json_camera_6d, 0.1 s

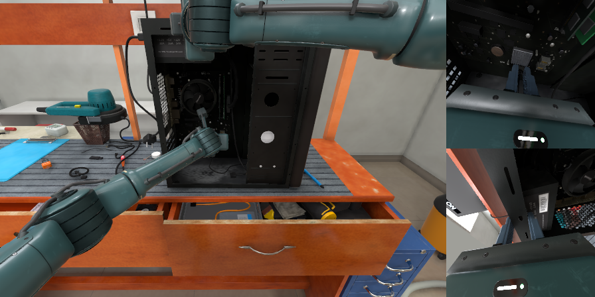R -72 -258 440, -29 -46 84, 0 88 48, 30. L -39 -25 727, 1 -5 100, 100 0 -1, 12. Base. Head 0 29. Camera 1360, 0 -88 -48
{"right": {"position": [-0.072, -0.258, 0.440], "rotation": [0.957, -0.137, 0.254, -0.002, 0.877, 0.480], "gripper": 0.030}, "left": {"position": [-0.039, -0.025, 0.727], "rotation": [0.002, -0.999, -0.049, 1.000, 0.002, -0.009], "gripper": 0.012}, "base": [0.000, 0.000, 0.000], "head": [0.001, 0.498]}

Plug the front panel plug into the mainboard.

{"right": {"position": [-0.071, -0.259, 0.438], "rotation": [0.958, -0.136, 0.254, -0.002, 0.879, 0.478], "gripper": 0.000}, "left": {"position": [-0.038, -0.027, 0.726], "rotation": [0.003, -0.998, -0.063, 1.000, 0.004, -0.010], "gripper": 0.022}, "base": [0.000, 0.000, 0.000], "head": [0.001, 0.497]}
